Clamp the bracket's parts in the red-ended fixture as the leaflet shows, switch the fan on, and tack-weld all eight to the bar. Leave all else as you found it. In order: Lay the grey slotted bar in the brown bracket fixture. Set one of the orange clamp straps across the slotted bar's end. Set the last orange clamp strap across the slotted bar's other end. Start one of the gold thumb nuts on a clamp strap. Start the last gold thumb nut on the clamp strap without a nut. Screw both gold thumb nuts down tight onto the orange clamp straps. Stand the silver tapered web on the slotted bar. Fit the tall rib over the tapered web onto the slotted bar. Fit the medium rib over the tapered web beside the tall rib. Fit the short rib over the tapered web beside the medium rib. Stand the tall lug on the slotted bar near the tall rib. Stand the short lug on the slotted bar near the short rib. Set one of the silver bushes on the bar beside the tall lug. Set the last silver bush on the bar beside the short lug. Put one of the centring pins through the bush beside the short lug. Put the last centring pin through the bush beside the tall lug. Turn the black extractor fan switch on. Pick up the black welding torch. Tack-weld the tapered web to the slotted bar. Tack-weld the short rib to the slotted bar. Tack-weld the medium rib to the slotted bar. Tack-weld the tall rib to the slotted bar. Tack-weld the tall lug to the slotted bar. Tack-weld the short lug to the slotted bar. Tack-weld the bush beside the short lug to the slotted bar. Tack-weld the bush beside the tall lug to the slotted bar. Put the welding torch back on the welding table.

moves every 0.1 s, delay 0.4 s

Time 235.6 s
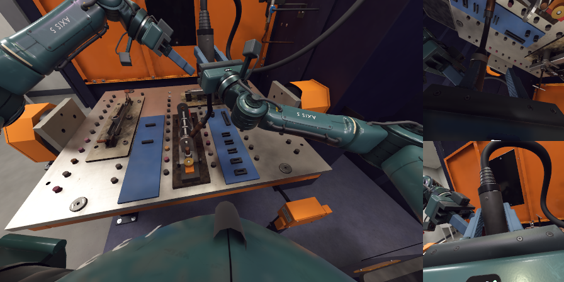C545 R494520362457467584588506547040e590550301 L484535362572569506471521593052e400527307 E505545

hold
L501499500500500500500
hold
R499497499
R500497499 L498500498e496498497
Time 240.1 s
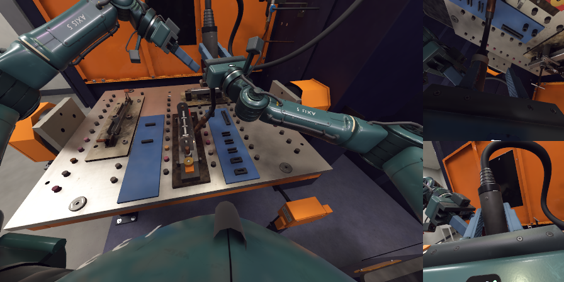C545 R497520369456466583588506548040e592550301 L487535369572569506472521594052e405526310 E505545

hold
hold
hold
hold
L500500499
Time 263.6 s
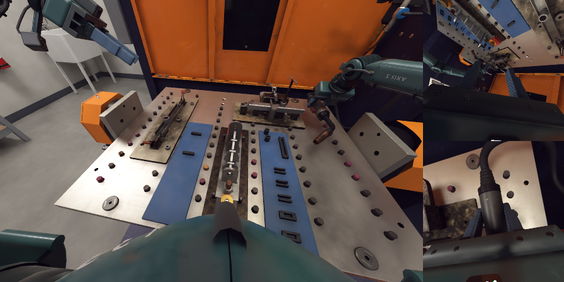C545 R611580389507588548598503480040e609522289 L453523346572569506472521594052e381526289 E505545

hold
R501498500
R501498500499500499500
hold
hold
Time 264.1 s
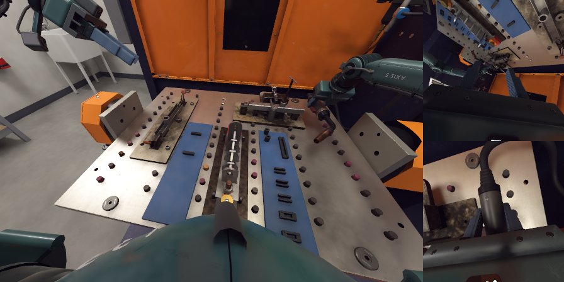C545 R611580389507588546598503480040e608522289 L453523346572569506472521594052e381526289 E505545

R500498499
hold
hold
R500504500
R500513501
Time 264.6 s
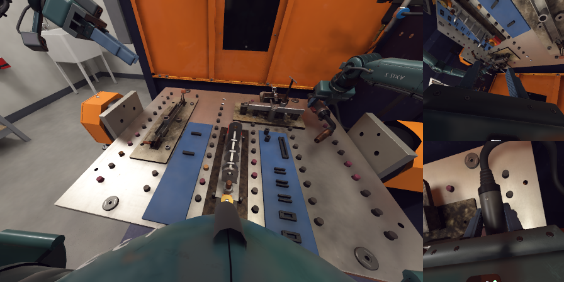C545 R611580389507589546598503480040e608522289 L453523346572569506472521594052e381526289 E505545

R500519502499499500500
R499516501
R499511500
R500508499
R500506499
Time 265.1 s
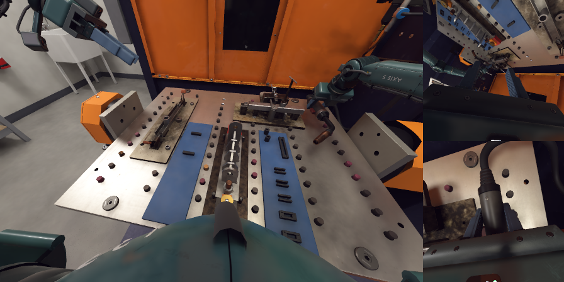C545 R612586390507589546598503480040e607525290 L453523346572569506472521594052e381526289 E505545

hold
hold
hold
R500500500500500500514
hold
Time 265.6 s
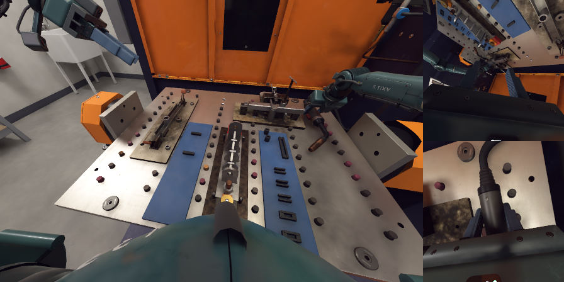C545 R612590390507589546598503481040e607527291 L453523346572569506472521594052e381526289 E505545

hold
hold
hold
R499501500e502506498
Re504513498
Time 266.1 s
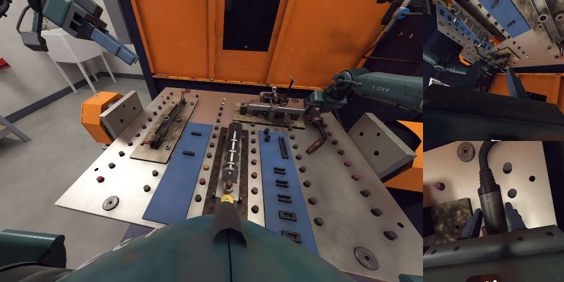C545 R612590391507588546598503481054e607527291 L453523346572569506472521594052e381526289 E505545

Re505517497
Re504517497
R500500500e503516499
Re502516499 Le500501500
Re500516500
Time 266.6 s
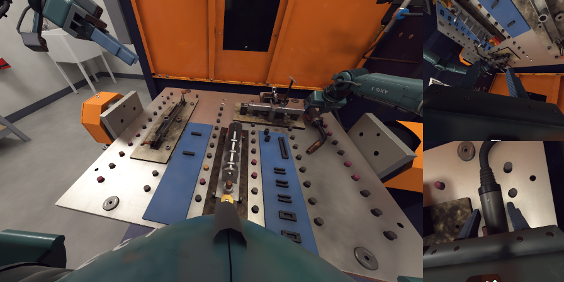C545 R611590390507589546598503481054e608532291 L453523346572569506472521594052e381526289 E505545

Re500516499
Re499516500
R499500501e498516499
Re496517501
Re495518501
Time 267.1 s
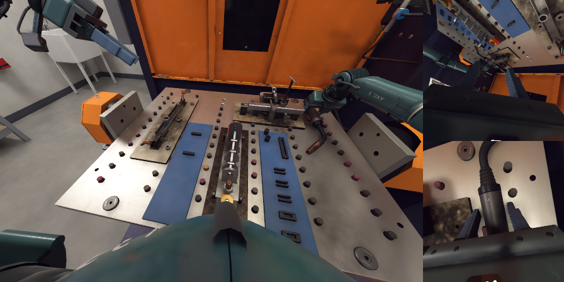C545 R612591390507589546598503480054e609540290 L453524346572569506472521594052e381526289 E505545

Re495516501
Re494516501
Re493516502
R499500500e492515503
Re490516503
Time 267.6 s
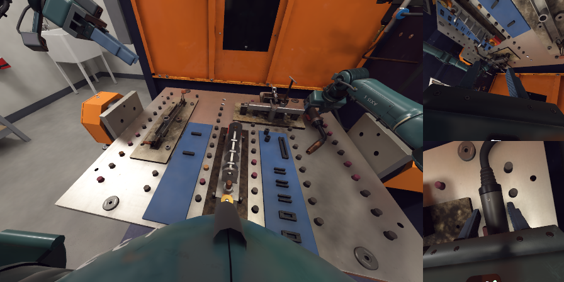C545 R612590390506589546598503480054e607549290 L453523346572569506472521594052e381526289 E505545

Re489515504
R500500500e489514503
R500499501e487513504
R500490499
R499478497
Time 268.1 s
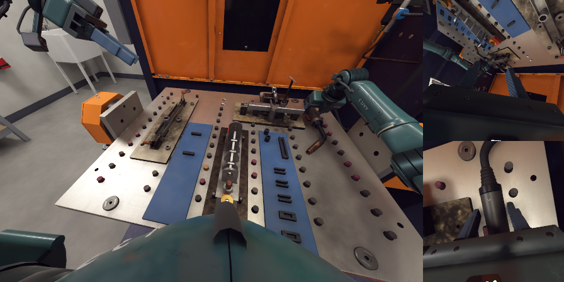C545 R611591390506589546598503481054e603557292 L453523346572569506472521594052e381526289 E505545

R498466492497501501500
R496463487491503503500
R494467483487505504500
R493475481484507505500
R492481481483507506500
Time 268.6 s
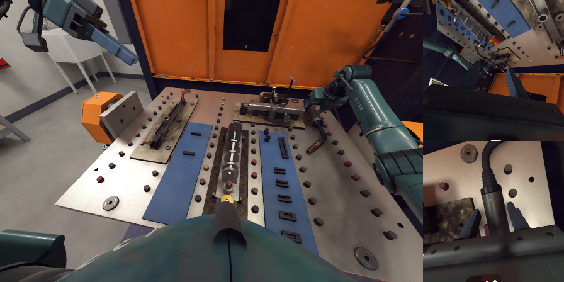C545 R611584389506589545598503480054e600557294 L453523346572569506472521594052e381526289 E505545

R492481481483507506500
R492481480483506506500
R493481480483506505500
R492481479484507505500
R489481477484508505500
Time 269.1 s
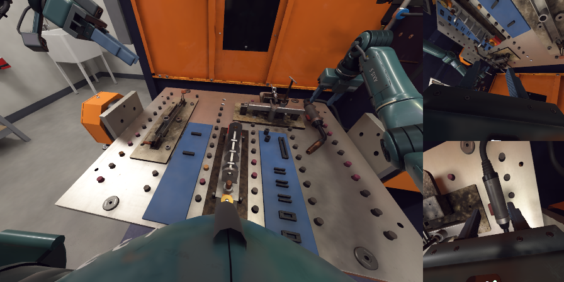C545 R608570380501598521595505470054e595541300 L453523346572569506472521594052e381526289 E505545

R491484480488507504500e478463504
R493489486492505502500e488480501
R497494491495504501500e497495499
R495496494496503501500e499499499
R494495494497503501500e501498500
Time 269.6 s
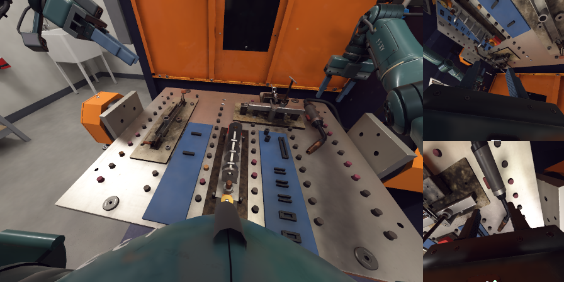C545 R602559369492599491590504456054e584521304 L453523346572569506472521594052e381526289 E505545

R495492496498504500500e507498495
R496493494498504500500e517498493
R492497489496505502540e527498487
R487500483495508502540e537499480
R484497480496510501540
